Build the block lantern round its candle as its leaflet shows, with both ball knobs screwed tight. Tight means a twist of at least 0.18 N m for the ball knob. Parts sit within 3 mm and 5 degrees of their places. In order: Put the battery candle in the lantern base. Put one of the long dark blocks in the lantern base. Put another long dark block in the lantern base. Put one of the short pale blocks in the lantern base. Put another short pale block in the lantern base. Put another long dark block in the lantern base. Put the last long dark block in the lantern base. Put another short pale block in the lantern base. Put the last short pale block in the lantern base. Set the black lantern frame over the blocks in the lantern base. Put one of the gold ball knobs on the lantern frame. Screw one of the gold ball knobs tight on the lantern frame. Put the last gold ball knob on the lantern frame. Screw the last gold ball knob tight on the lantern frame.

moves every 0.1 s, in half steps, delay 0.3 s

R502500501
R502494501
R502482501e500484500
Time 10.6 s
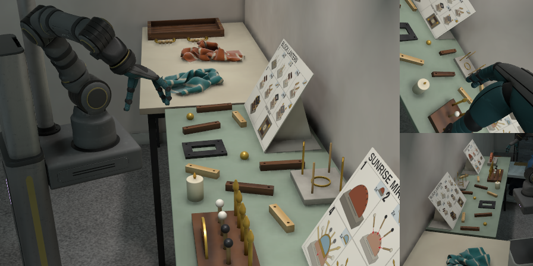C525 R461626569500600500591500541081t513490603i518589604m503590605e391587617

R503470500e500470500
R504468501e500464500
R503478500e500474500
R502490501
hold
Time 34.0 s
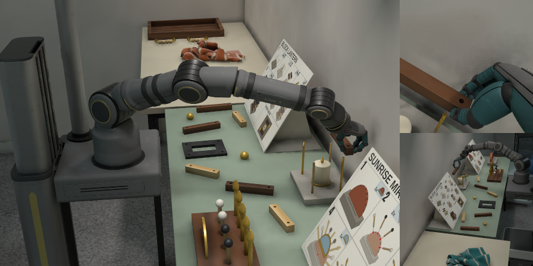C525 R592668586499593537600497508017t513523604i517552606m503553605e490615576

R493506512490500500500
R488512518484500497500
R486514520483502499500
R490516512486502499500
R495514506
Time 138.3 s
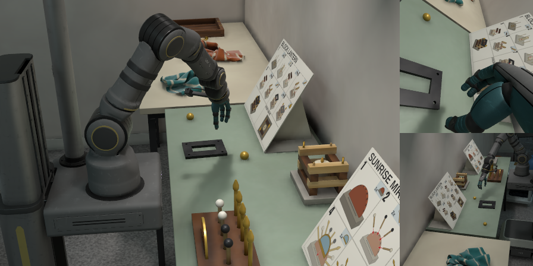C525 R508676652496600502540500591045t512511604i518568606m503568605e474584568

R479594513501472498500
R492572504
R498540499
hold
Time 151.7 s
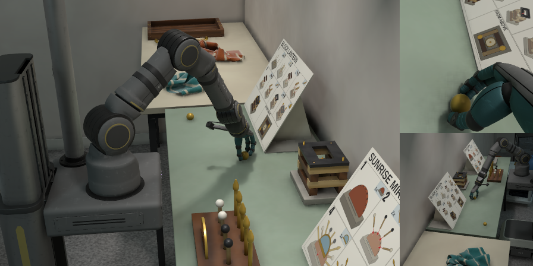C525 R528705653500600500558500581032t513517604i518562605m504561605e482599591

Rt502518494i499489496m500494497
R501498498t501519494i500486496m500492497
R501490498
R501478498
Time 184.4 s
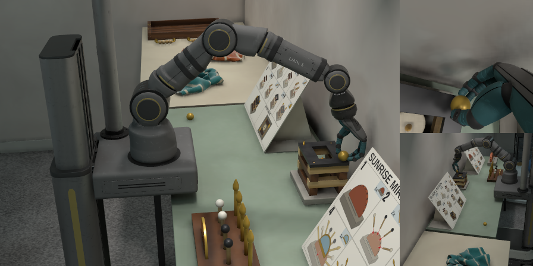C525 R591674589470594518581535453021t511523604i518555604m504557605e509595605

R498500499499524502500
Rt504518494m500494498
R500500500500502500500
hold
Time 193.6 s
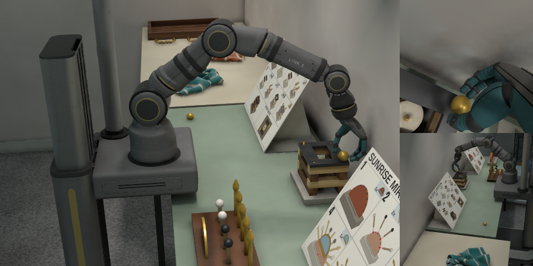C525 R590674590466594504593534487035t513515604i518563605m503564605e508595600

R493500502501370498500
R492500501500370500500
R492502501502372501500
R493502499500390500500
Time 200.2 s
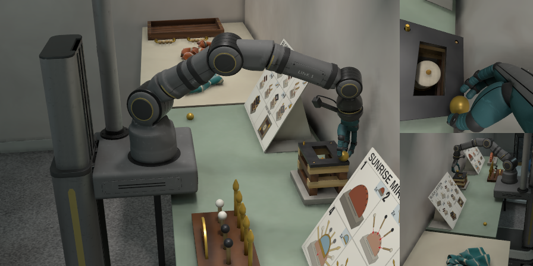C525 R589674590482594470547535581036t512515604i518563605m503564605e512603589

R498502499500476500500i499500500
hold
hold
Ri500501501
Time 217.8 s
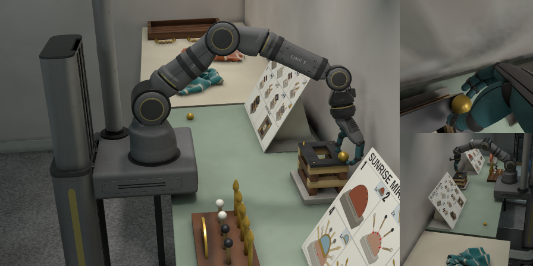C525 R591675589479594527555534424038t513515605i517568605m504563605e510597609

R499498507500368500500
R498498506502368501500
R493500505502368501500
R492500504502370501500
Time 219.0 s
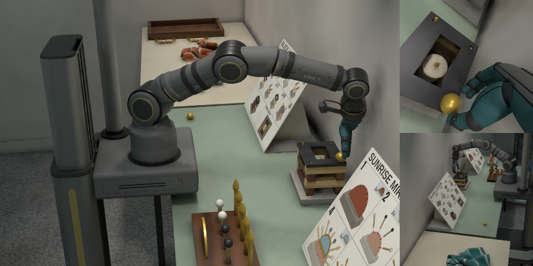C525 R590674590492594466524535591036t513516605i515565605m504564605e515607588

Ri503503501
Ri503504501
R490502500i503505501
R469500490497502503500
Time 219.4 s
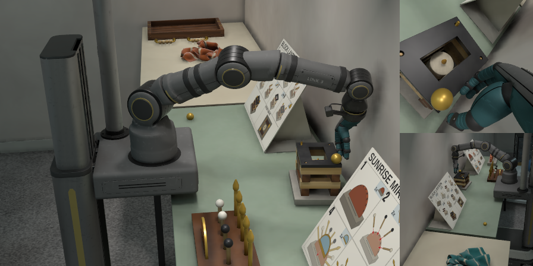C525 R590675590502594466495534594033t513516605i517560605m504564605e516610588

R448500481497504503500t500503500i502500501m500497500
R450500482t500509500i501497501m500492500
Rt500506500i500497501m500489500
R490502497499502502500t500501500i499495500m500495500
Rt503502500i500498500m499500500
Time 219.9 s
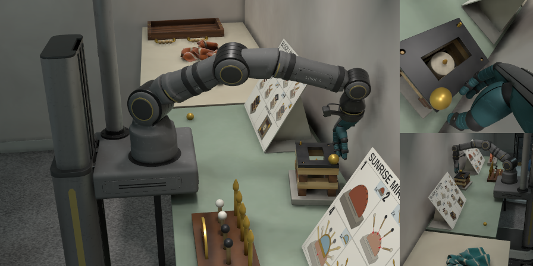C525 R588674589502594466496534594033t513516605i517559605m504563605e514606587

Rt503508498i500496498m500500499
Rt504516496i500493497m500497498
Rt505522493i499489496m500495498
hold
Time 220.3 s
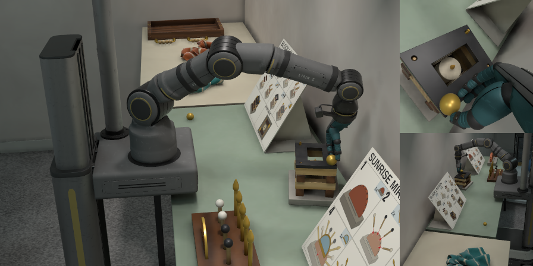C525 R583674587501594465497535594023t510519605i518554606m504555605e511603586

Rt506519494i500491497m500497499
R499502502499504502500t506515496m500497500
R498502499500522500500i500493498
R500500500500548500500i499493498m500498500
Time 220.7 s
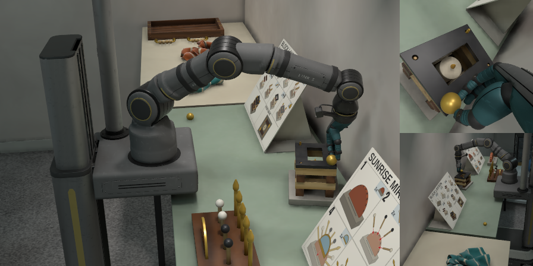C525 R583674587501594465497535594009t508528602i517549603m503551603e511603586

R501502498500582500500t506507498i499494499m500498500
R504502498500608500500t505501501i500498500m500499500
R505502497500624500500t505497502i500500501m500500501
R504502495500630500500t505495503i500501501
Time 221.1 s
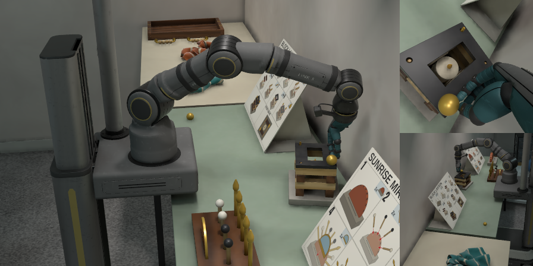C525 R584674587497594465507535593000t508537600i518545603m503548603e510602586

R504502493498634499500t504486504i500508502m500504501
R502502491498634499500t505484506
R499502492498614499500t505480506
R496502492498572499500t505479505
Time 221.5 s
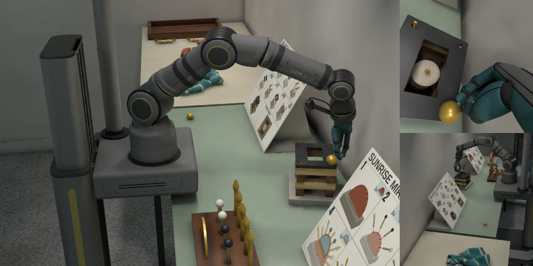C525 R584674588476594474563535569000t508540600i517545604m503549604e507597589

R495504493t504478505
Rt502477504
Rt497481503
hold
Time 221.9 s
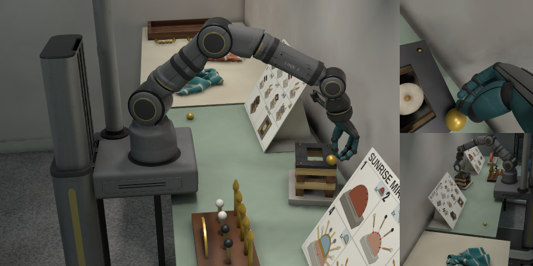C525 R585674588465594494592535515004t515536602i517552605m503552605e505593596

Rt496497500
Rt496503500
Rt496503499i500505500m500504500
Rt496498498i500510500m500510500
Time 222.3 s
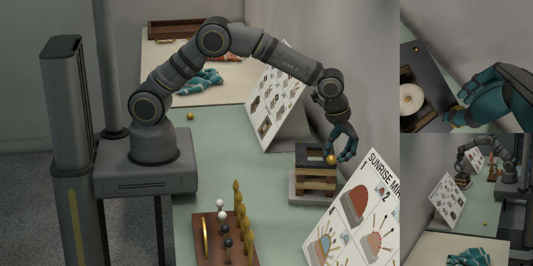C525 R584675587465594494593535511027t517513606i517552605m503552605e505592596

Rt496492497i500515500m500515500
Rt496491497i500513500m500513500
Rt498492498
Rt501500500
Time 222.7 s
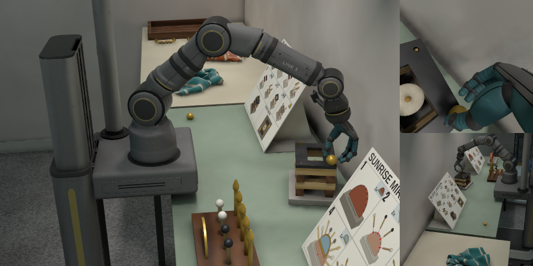C525 R584675587465594494593535511035t514512605i518559605m503559605e505592596

R498500499t502504501
R492498494
R488498490
R485498487
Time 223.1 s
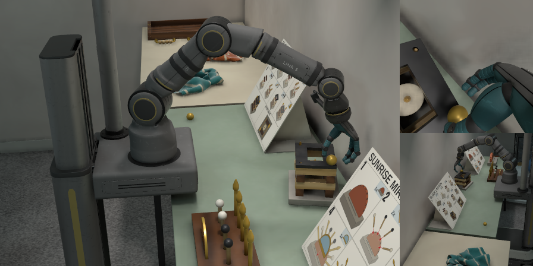C525 R584675587465594494593535511052t512505603i518569605m503569605e505592596

R487498487
R490498490
hold
hold
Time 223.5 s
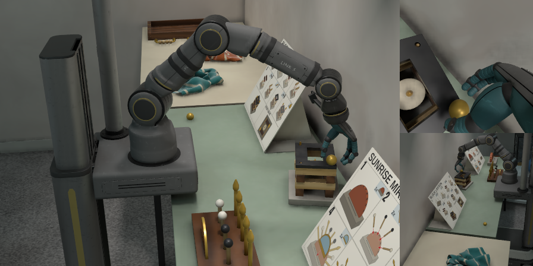C525 R582675586465594494593535511048t513508604i518569605m503569605e504591596

Rt500504500i500496500m500496500
Rt500505500i500495500m500495500
Rt500505500
Rt500505500i500497500m500499500
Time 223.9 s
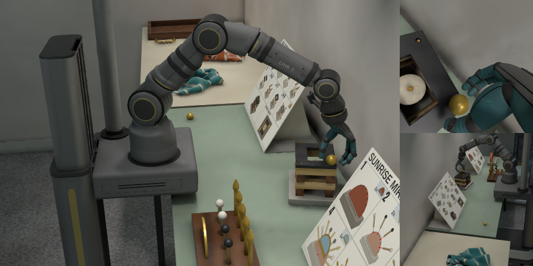C525 R581674585465594494593535511048t513509604i518569605m503569605e503591596

Rt500499500i500499500
Rt500502500i500498500m500499500
Rt500508499i500494499m500496499
Rt500501500i500499500m501500500
Ri500502500m500500501
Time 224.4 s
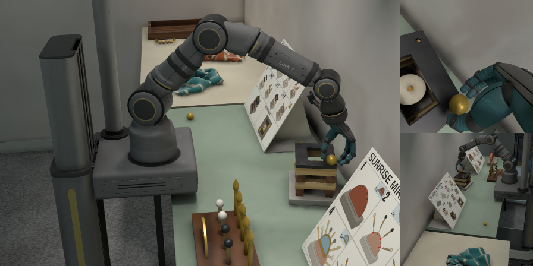C525 R581674585465594494593535511038t513514604i517564605m503565605e503591596

Rm500501501
hold
hold
Rt500504500i500496500m500495499
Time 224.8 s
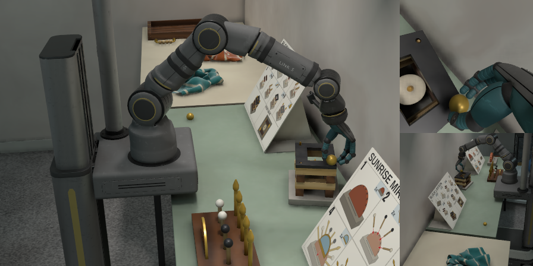C525 R581674585465594494593535511033t513517604i517561605m504563605e503591596

Rt500510500i500491500m500490499
Rt500502500i500497500m500499500
Rt500507499i500497499m500499500
Rt501513497i500494498m500498499
Rt501516496i500492498m500495498
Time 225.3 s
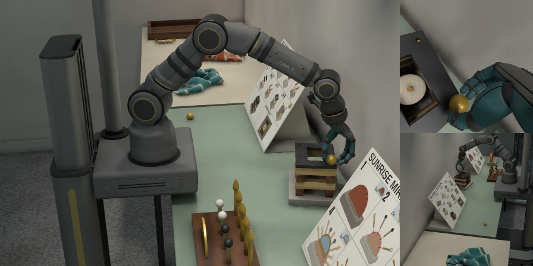C525 R581674585465594494593535511029t513519604i517560605m504559605e503591596

R503500500500506500500t501513497
R504500498500522500500t501515496i500492498
R503500497500546500500t501517495i499491498m500497499
R502500494500576500500
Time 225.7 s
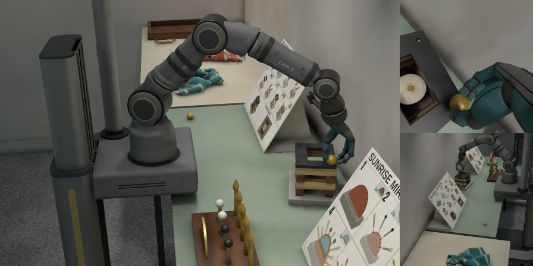C525 R581674585465594494593535511023t513522604i518557604m503558605e503591596

R502500494500600500500t503520494i499489497m500495499
R502500491500614500500
R500500490500616500500
R499500492500618500500
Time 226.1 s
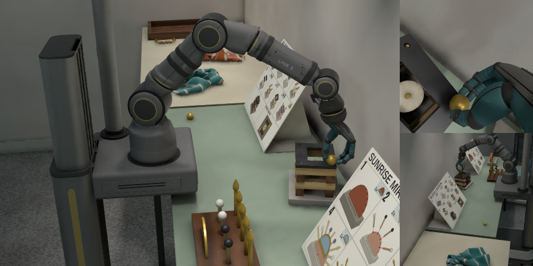C525 R581674585465594503593535490022t511522604i518556605m503557604e503590598

R498500493498612499500
R498500493497594500500
R498500496499570502500
R500500497499540502500
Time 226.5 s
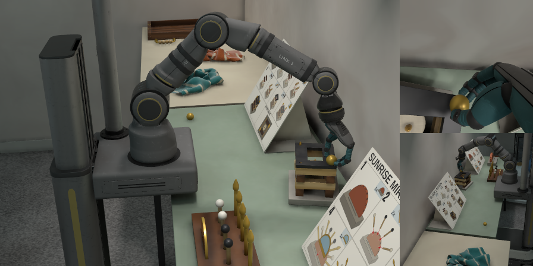C525 R581674584472593522572536440021t511522604i518556605m503556604e504591606

R501500498500518500500
Rt506520494
hold
hold
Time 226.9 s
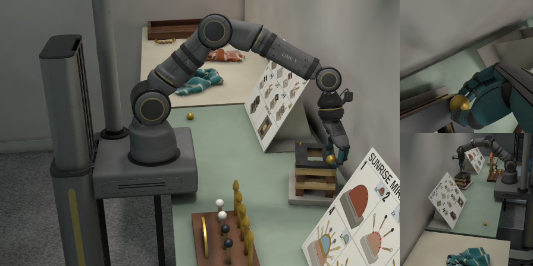C525 R581674584487594533531535412021t511522604i518555605m503556604e506593611

R500500497500522500500
R500500497500548500500
R497502497500582500500
R495502496502604501500
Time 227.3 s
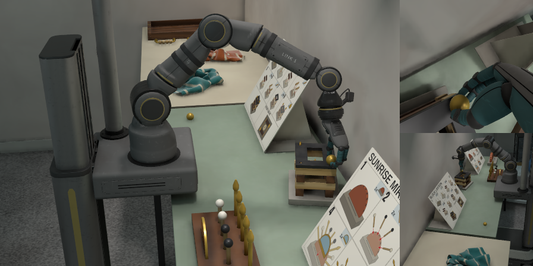C525 R581674584489594533527535410021t511523604i518556605m503556604e506593611

R496500499502602501500
R496500499500584500500
R498500499500552500500
hold
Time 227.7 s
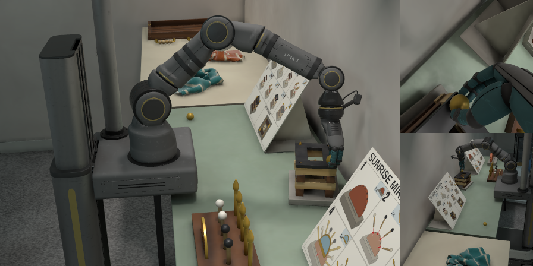C525 R581674583503594535491535407021t512523604i518556605m503556604e509596613

hold
hold
hold
Rt503510498i500494499m500497500
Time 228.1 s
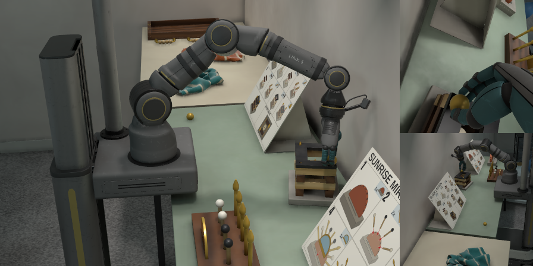C525 R581674583515594532457535417021t512523604i518556605m503557604e511599615

Rt501500500i500499500m500499500
Rt500499500i500501500m500501500
Rt500499500i500502500m500502500
Rt500499500i500502500m500503500
Rt500498500i500503500m500503500
Rt501493500i500505500m500506500
Rt501494500m501504500
R500500500i500503500
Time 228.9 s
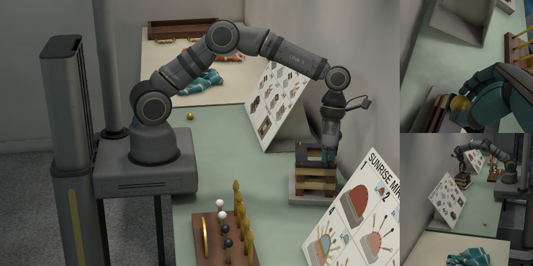C525 R581674583516594532456535417026t512520605i518559605m503560605e511599614

hold
R500500500500490500500
R501498498500470500500
R504498498500442500500
R507498498500412500500
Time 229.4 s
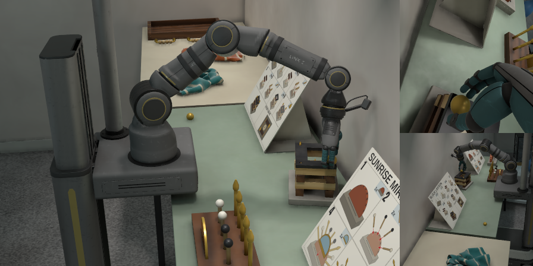C525 R581674583516594532456535417037t513514605i518563605m503564605e511599614

R507498501500392500500
R507498501500382500500
R507498504500378500500
R507500504500378500500
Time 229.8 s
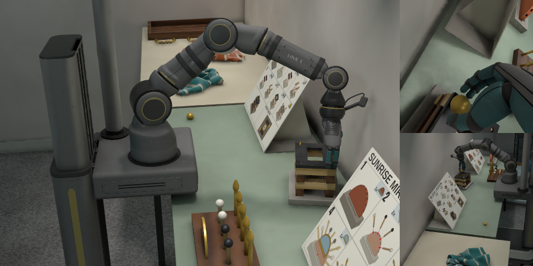C525 R581674583509594534474535410037t513514605i518564605m504564605e509597614

R506500505500378500500
R503500505500380500500
R502498507500378500500
R501498506500378500500
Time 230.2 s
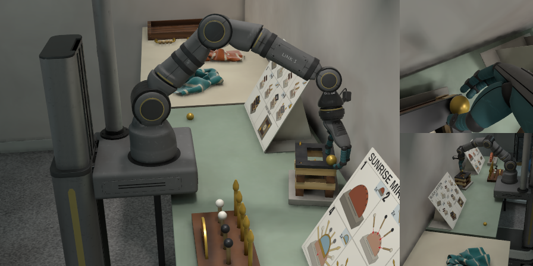C525 R582674584481593530546536419037t513514605i518564605m504564605e506592609

R501498506501388498500
R499498504501408498500
R499500502501438498500
R499500502500466500500
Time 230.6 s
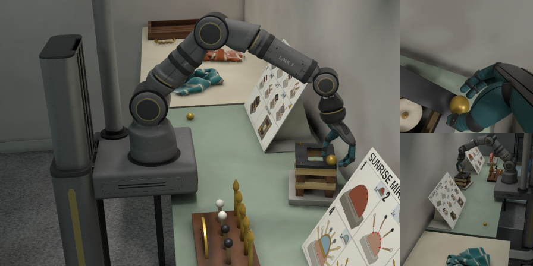C525 R582674584467593513585536462037t513514605i518564605m504564605e503590601

hold
hold
hold
R500502500
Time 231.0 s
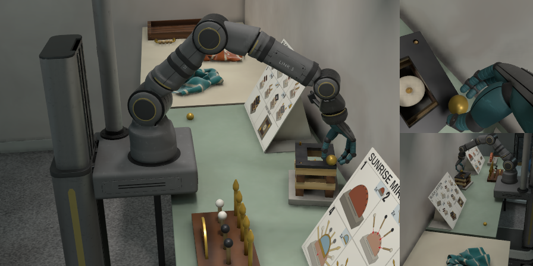C525 R582674585465594495593535510037t513514605i518564605m504564605e503591596

Rt500504500i500498500m500498500
Rt500510500i500492500m500492500
R500502500t500512500i500488500m500489500
Rt500504499i500498500m500499500
Rt501512496i499496498m500500499
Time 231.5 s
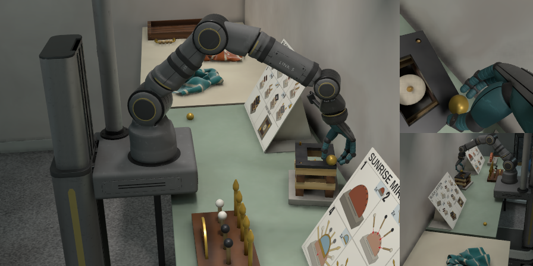C525 R581674585465594494593535511036t513515605i518563605m504563605e503591596

Rt502524491i499488495m500497497
R501500498500506500500t503530488i499483494m500493497
R503500497500540500500i500482494
R502500494500576500500t503530488i500480493m500492498
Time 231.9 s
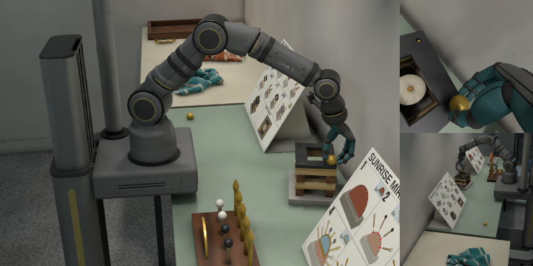C525 R581675585465594494593535511025t513520604i518557605m504558605e503591596

R504500493500604500500
R502500491500614500500
R500502490500618500500i498483494
R499502492500618500500
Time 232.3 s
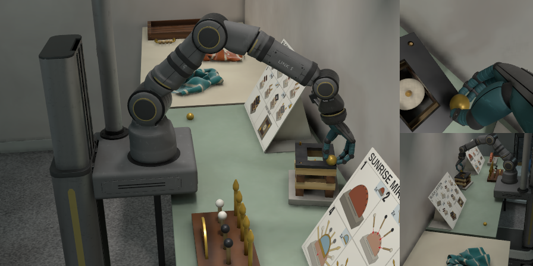C525 R581675585465594498594535500021t513523604i518556605m503556604e503590598

R498500490500620500500
R496500492499612502500t507530488
R498500493499580502500
R498502496497542500500
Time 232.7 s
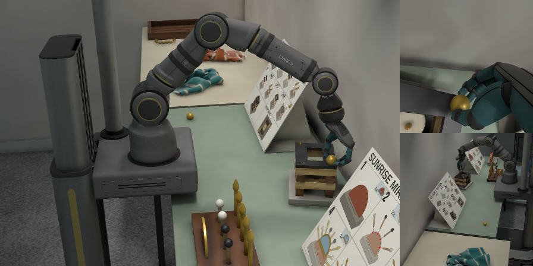C525 R581675584473593523569536437020t510523604i518555604m503556604e504591606

hold
hold
hold
Rt505523492i499487496m501494498
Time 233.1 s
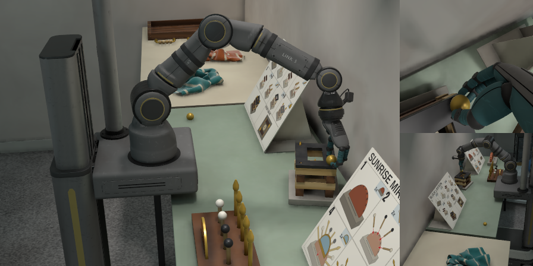C525 R581674584487593533530536411020t511523604i518555605m503556604e506593611

Rt502508498i500496499m500498499
Rt500499500i500501500m500501500
Rt500499500i500501500m500501500
R501500498t500499500i500502500m500502500
Rt500499500i500503500m500503500
Rt501494499i500507500m500506500
Rt502493500i499510501m500506501
Rt502495500i499511501m500503501
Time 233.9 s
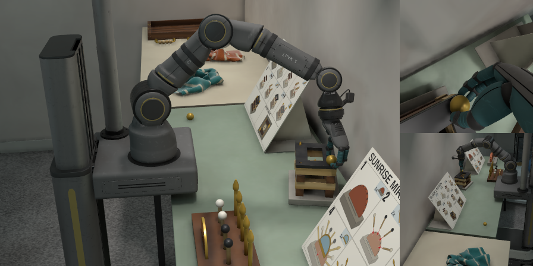C525 R581675584489594533527535410025t510519604i518556605m503557604e507593611

Rt501499500i500505500m501501501
R500500500500498500500t501501500i500499500
R502498501500480500500i500497500
R502498501502458501500
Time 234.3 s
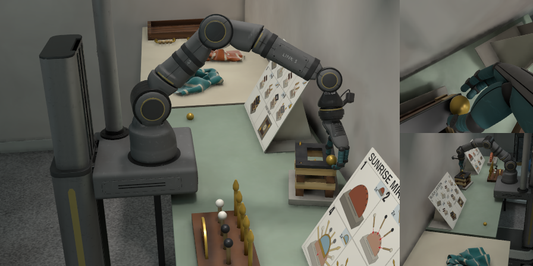C525 R582675583488594533527535410039t512513604i518567605m503564605e507593611

R503498503502428501500m500501500
R503498503502406501500
R503498505501390498500
R503498505501386498500
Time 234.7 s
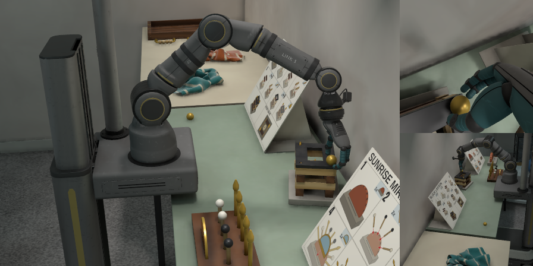C525 R582675584483594531540535415037t513514604i518565605m504564605e506593610

R502500507501384498500
R501500506500386500500
R501498506500402500500
R500498503500424500500
